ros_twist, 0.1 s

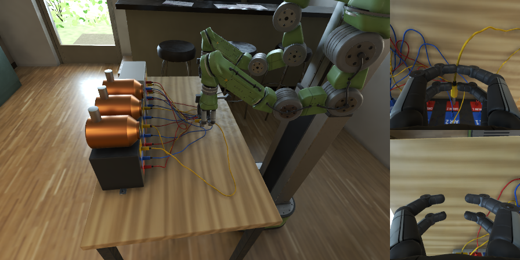R 388 -377 100, 0 0 -100, -2 100 0, 34, tips 19 -25 131, 18 25 131, -18 25 131, -18 -25 131. L 468 95 148, 2 0 -100, -2 100 0, 0, tips 17 8 131, 18 -4 130, -18 -12 129, -18 11 129. Base. Camera 625 728 672, -14 -74 -66, -99 13 6

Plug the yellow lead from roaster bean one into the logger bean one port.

right_twist: {linear: {x: 0.000, y: 0.000, z: 0.000}, angular: {x: 0.00, y: 0.00, z: 0.00}}
right_gripper: {position: 0.034}
right_thumb: {thumb_x: 0.000, thumb_y: 0.000, thumb_z: 0.000}
right_index: {index_x: 0.000, index_y: 0.000, index_z: 0.000}
right_middle: {middle_x: 0.000, middle_y: 0.000, middle_z: 0.000}
right_ring: {ring_x: 0.000, ring_y: 0.000, ring_z: 0.000}
left_twist: {linear: {x: 0.000, y: 0.000, z: 0.000}, angular: {x: 0.00, y: 0.00, z: 0.00}}
left_gripper: {position: 0.000}
left_thumb: {thumb_x: 0.000, thumb_y: 0.000, thumb_z: 0.000}
left_index: {index_x: 0.000, index_y: 0.000, index_z: 0.000}
left_middle: {middle_x: 0.000, middle_y: 0.000, middle_z: 0.000}
left_ring: {ring_x: 0.000, ring_y: 0.000, ring_z: 0.000}
cmd_vel: {linear: {x: 0.011, y: -0.032}, angular: {z: 0.00}}
